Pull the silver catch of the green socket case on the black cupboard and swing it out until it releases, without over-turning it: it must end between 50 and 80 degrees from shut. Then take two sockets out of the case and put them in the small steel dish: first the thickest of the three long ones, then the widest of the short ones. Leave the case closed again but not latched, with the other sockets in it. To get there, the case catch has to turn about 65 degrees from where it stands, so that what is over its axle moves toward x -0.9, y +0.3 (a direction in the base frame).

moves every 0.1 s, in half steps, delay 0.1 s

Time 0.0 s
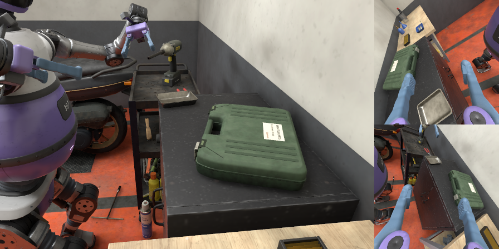C528 R427548404547549573588478459100e371592342 L453560515510555417404526505100e406584602

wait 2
R502502500502500502500
R508504499501502504500
R512504500503504506500e508504501
R516506500505506509500e516508504
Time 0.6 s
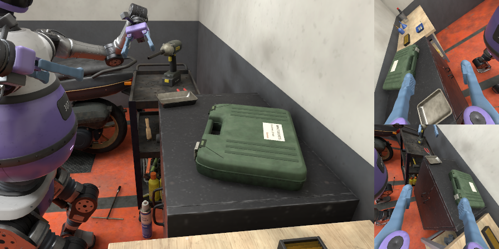C528 R428548404546550574588481458100e371591342 L453560515510555417404526505100e406584602

R522510499507506511500e515508506
R526512499508506513500e517508506
R530514500508508515500e521508507
R534518502508510519500e523508507
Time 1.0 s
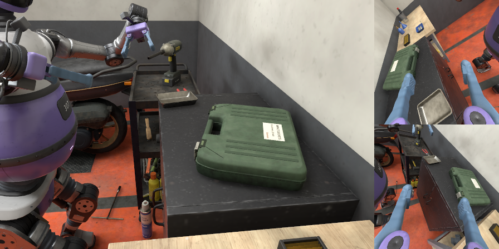C528 R433551404545550574588491453100e375593343 L453560515510555417404526505100e406584602

R538520505509512521500e527508509
R541522507509512521500e531510510
R545524510507512523500e533508510
R547528514507514525500e535506512
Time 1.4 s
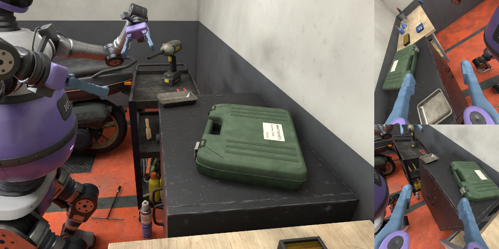C528 R442555405543552574583509446100e381595345 L453560515510555417404526505100e406584602

R548530518507516527500e539506513
R552534521504516529500e541504513
R551536525502516529500e542500515
R551538529500516528500e544498518
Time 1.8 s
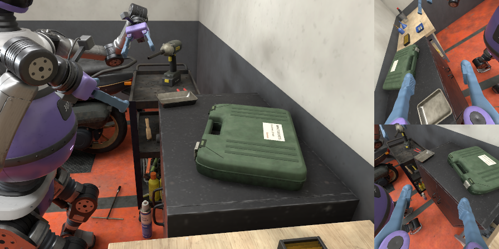C528 R453562410539558571573528437100e390595347 L453560515510555417404526505100e406584602

R551538531498516528500e546498518
R550540533496518528500e546492518
R548542534493520525500e542488515
R546542534491520525500
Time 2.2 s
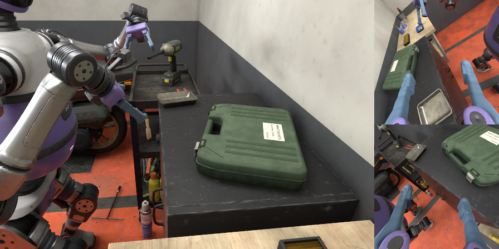C528 R463570416534566567558540430100e400594351 L453560515510555417404526505100e406584602

R544540534489522523500
R542540532485524520500e542478517
R539540527484524518500e538474515
R537540523482524516500e536472515
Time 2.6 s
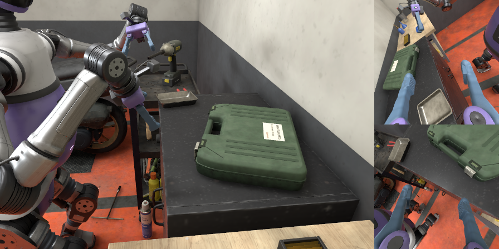C528 R473579423531578555538542418100e410590356 L453560515510555417404526505100e406584602

R536538519480524512500e534470514
R534534514481524510500e532470514
R531530508481524508500e530468514
R530528502479524503500e527468513
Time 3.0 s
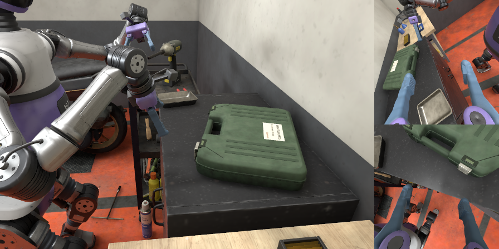C528 R482589428531589534516531406100e418583359 L453560515510555417404526505100e406584602

R531524498480524501500e523468511
R529520496482524500500e521470511
R525516491482522498500e519470510
R524512489482520496500e515470508
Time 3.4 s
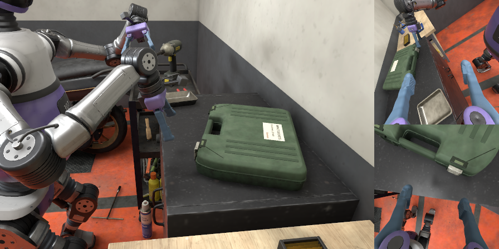C528 R489594427534593514497516401100e424576362 L453560515510555417404526505100e406584602

R522510487484518496500e513472508
R518508486486516496500e511478507
R516504488489512495500e509482507
R513502490491510495500e507488507
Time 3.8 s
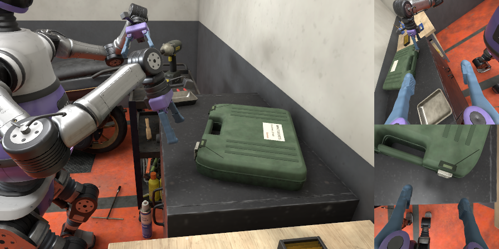C528 R493596424538593499484505401100e427571364 L453560515510555417404526505100e406584602

R509502491492508497500e505488505
R507502493494506497500e504490502
R505500495496504498500e502494500
hold
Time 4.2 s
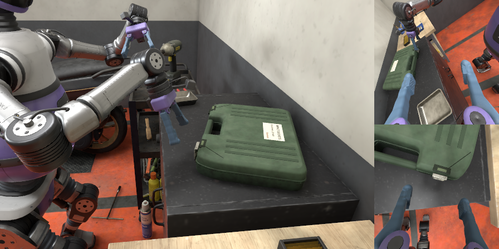C528 R495596423540591492479500402100e428568365 L453560515510555417404526505100e406584602

hold
hold
hold
R508510499500500500460
R518520498
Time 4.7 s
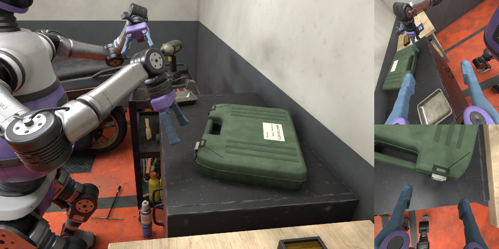C528 R496596422540591491479500402100e428568365 L453560515510555417404526505100e406584602

R529530498
R531536496
R529534494
R525528495500500500500
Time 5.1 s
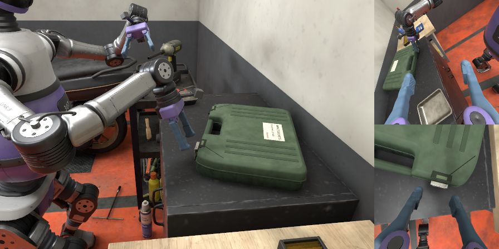C528 R502603421540591491479500402060e429570366 L453560515510555417404526505100e406584602

R519520496
R512512498
R506504499
hold
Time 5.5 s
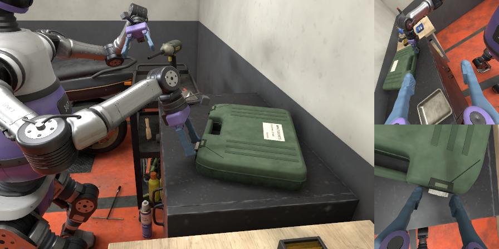C528 R505607421539591491479500402060e430572368 L453560515510555417404526505100e406584602

hold
R500500500500500500470
hold
hold
hold
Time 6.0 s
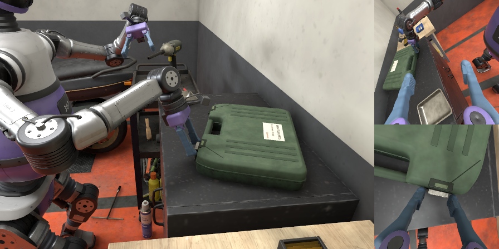C528 R505607421540591491479500402040e430572368 L453560515510555417404526505100e406584602

hold
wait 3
R500506500500500498500
R498510502499500492500
R496514501496500481500
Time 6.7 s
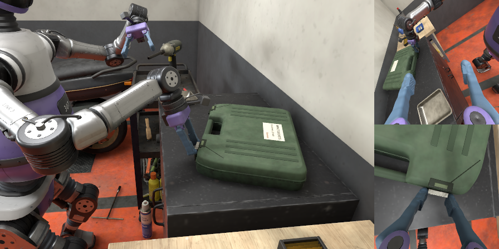C528 R505607421540591491479500402039e430572368 L453560515510555417404526505100e406584602

R492514501495500473500
R490516503494500471500
R488518502494500471500
R486518502496498481500
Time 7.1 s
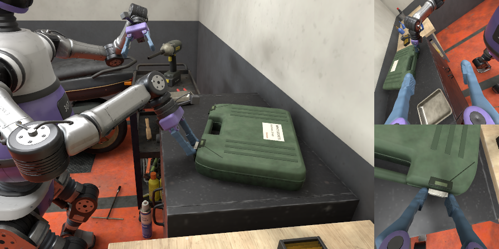C528 R505608421555583488478500402039e426574364 L453560515510555417404526505100e406584602

R483520504499498494500
R481522504
R479524503499498504500
R484526502
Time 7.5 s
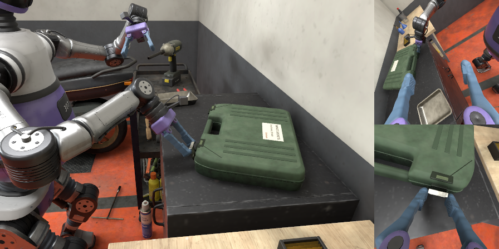C528 R502609422566574486478501402039e423576362 L453560515510555417404526505100e406584602

R488526502
R492526501
R496522499
hold
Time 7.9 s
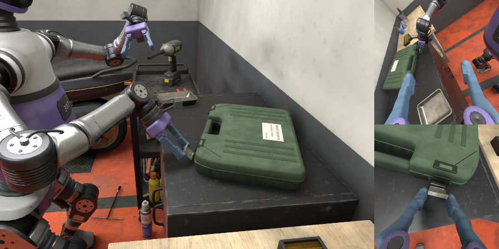C528 R498612422566574486479500402039e422577361 L453560515510555417404526505100e406584602

hold
hold
R502508498
R498510498
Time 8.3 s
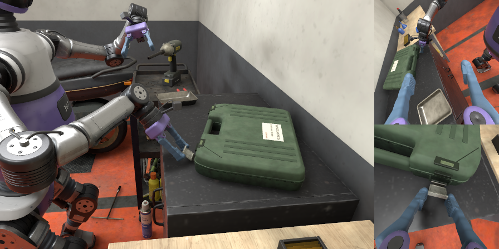C528 R498613423565574486479500402039e422577361 L453560515510555417404526505100e406584602

R490512497
R478510497
R468508496
R462504497
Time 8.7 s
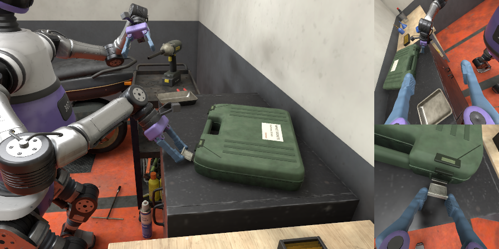C528 R496615422565574486479500402039e421578360 L453560515510555417404526505100e406584602

R464502497
R474502499
R482502500500500500521
R490502501
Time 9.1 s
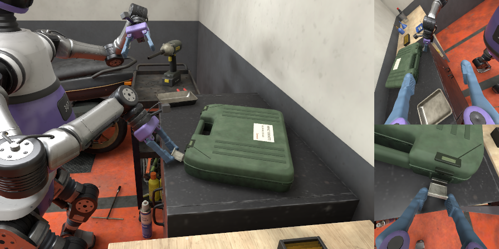C528 R489615422565574486478500402039e419578357 L453560515510555417404526505100e406584602

R496500499500498502500
R500500500e500490498
hold
hold
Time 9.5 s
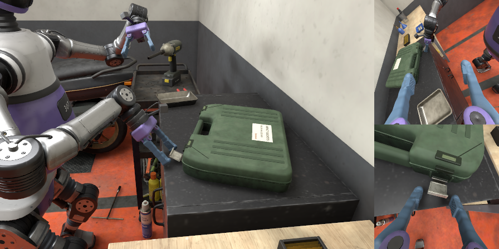C528 R488615422565575486479500402060e418577357 L453560515510555417404526505100e406584602

hold
hold
R502488498
R502476498
R504470497
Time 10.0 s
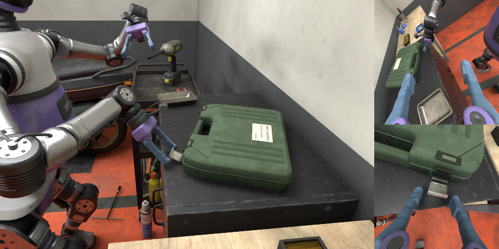C528 R488615422565575486479500402060e418576357 L453560515510555417404526505100e406584602

R507470493502502502495
R512478483501504506500
R515490478501506508500
R513498479501506506500
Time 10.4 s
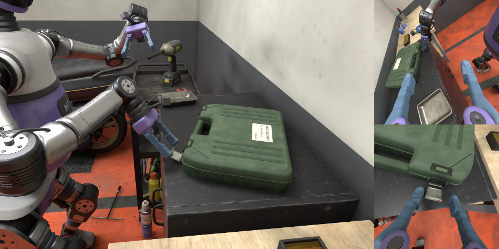C528 R490608420563576485478500403055e419574357 L453560515510555417404526505100e406584602

R508500485501504504500
R505500489502502502500
R503502492502502502500
hold
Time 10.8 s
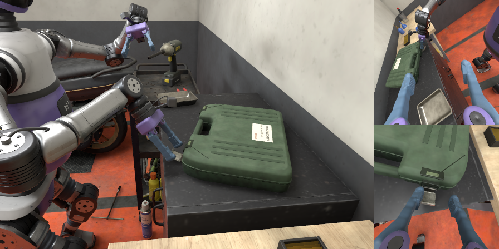C528 R492608416560579484474500403055e418573356 L453560515510555417404526505100e406584602

hold
hold
R504506499
R508512497
R511514495
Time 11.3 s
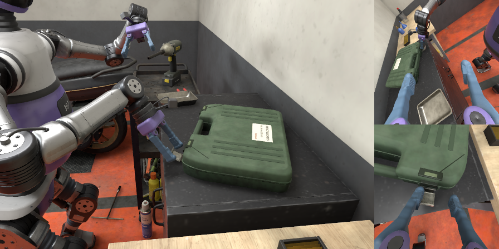C528 R492609416559579484474500404055e418573356 L453560515510555417404526505100e406584602

R513514496500498500500
R513510496
R508504497
R504494501
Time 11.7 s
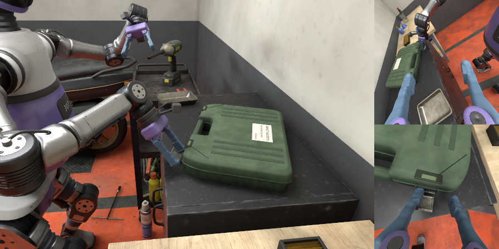C528 R495611414559579485474500403055e418574356 L453560515510555417404526505100e406584602

R504486501498500498500
R506472499499500494500
R506460499501502490500
R508456499505502489500
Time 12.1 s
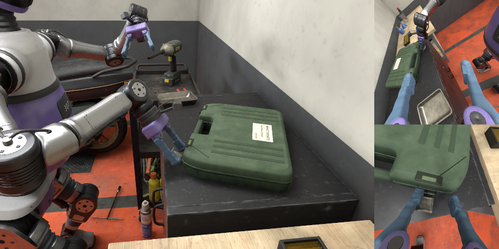C528 R495609414560578484475500403055e418574356 L453560515510555417404526505100e406584602

R510456499512504487500
R510460499512504487500
R508468499509504489500
R506482499
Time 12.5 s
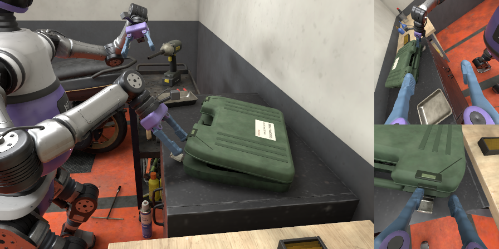C528 R497600414566574488473508404055e417572355 L453560515510555417404526505100e406584602

R504492499502502496500
hold
hold
R504494501511504489500
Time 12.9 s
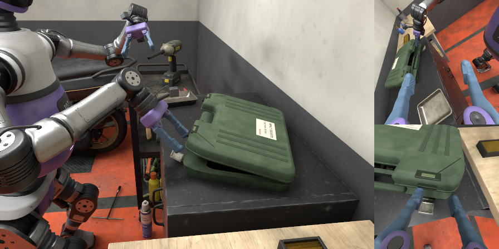C528 R497598414568573489473511404055e417572354 L453560515510555417404526505100e406584602

R508492503523504481500
R510492503523500477500
R510492501521492476500
R512492502519484478500
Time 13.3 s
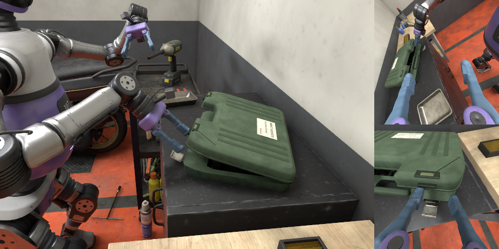C528 R498597415576565496474525407055e412573351 L453560515510555417404526505100e406584602

R514494502515478480500
R514494502515474480500
R512492500513476479500
R510484499502478486500
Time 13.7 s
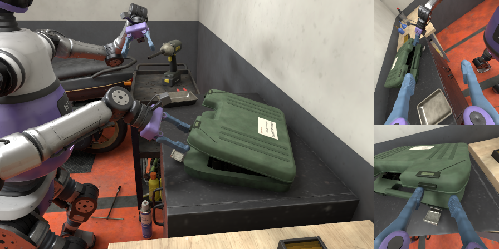C528 R501596415584552517494539408055e403572345 L453560515510555417404526505100e406584602

R506474499489480493500e491480493
R506468499478482497500e504476499
R504468497472484500500
R506472497469486502500
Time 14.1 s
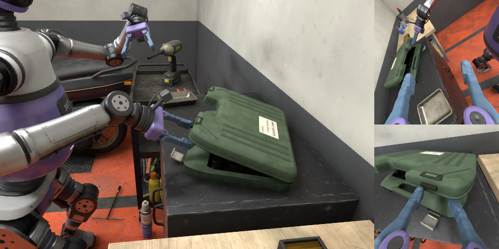C528 R503592415583548527511533406055e400569343 L453560515510555417404526505100e406584602

R511474495467488502500
R519464494468496500500
R527454493470504498500
R535454494478516495500
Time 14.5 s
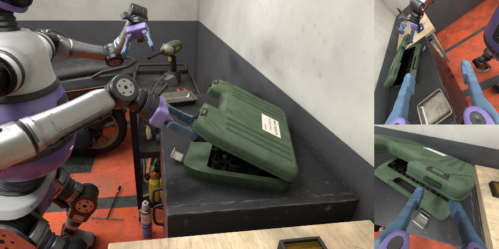C528 R505585414581555521518510402055e405566346 L453560515510555417404526505100e406584602

R537458497487528492500
R539460495491532491500
R541458493491532491500
R548452490494532487500
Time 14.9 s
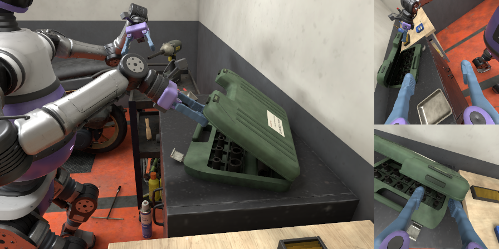C528 R513576412585553500501498400055e416566353 L453560515510555417404526505100e406584602

R552446488500530484500
R550450488504522484500
R542458489506512487500
R523476495503504490500
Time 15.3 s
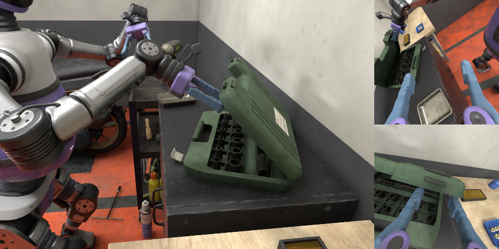C528 R524565410587544480479498402055e426564362 L453560515510555417404526505100e406584602

R506492497
R500498500
hold
R504496501500500498500
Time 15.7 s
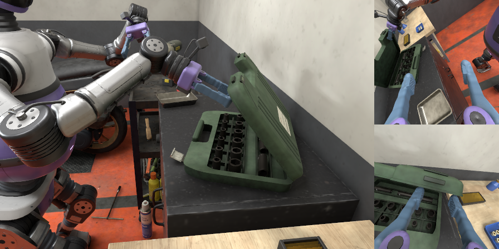C528 R527562409589541479477500403055e427564364 L453560515510555417404526505100e406584602

R525480495499500492500e507488507
R548462490498500488500
R556460485496500485500
R551468480496498483500
